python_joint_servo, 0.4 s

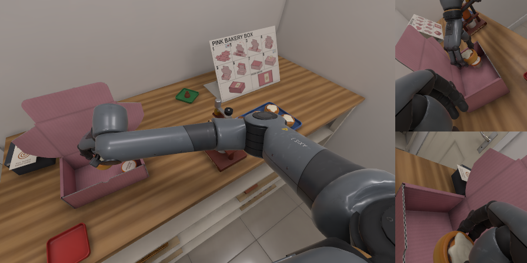R joints 64 21 -71 96 44 -60 31, 535 170 977, 9 -5 -99, 54 84 1, 55, tips 17 9 124, 27 81 125, 6 81 124, -13 40 65. L joints 19 96 -16 94 129 -74 -65, 497 439 1077, 0 1 -100, -36 93 1, 32, tips 16 -22 123, 26 -71 124, 6 -70 125, -15 -71 121. Torso joints 712. Base. Head -17 47. Camera 126 -23 1466, 65 -19 -73, -29 -96 0
right.servo_j([1.123, 0.374, -1.234, 1.677, 0.763, -1.054, 0.533])
right.gripper.move(0.055)
right.move_thumb(0.017, 0.009, 0.124)
right.move_index(0.027, 0.081, 0.125)
right.move_middle(0.006, 0.081, 0.124)
right.move_ring(-0.013, 0.040, 0.065)
left.servo_j([0.336, 1.679, -0.284, 1.642, 2.260, -1.298, -1.138])
left.gripper.move(0.032)
left.move_thumb(0.016, -0.022, 0.123)
left.move_index(0.026, -0.071, 0.124)
left.move_middle(0.006, -0.070, 0.125)
left.move_ring(-0.015, -0.071, 0.121)
torso.move(0.712)
base.move(0.000, 0.000, 0.000)
head.move(-0.290, 0.824)

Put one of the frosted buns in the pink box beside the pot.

right.servo_j([1.080, 0.352, -1.268, 1.638, 0.711, -1.006, 0.537])
right.gripper.move(0.053)
right.move_thumb(0.017, 0.011, 0.124)
right.move_index(0.027, 0.080, 0.125)
left.gripper.move(0.031)
left.move_index(0.025, -0.070, 0.124)
left.move_middle(0.006, -0.070, 0.124)
head.move(-0.289, 0.824)
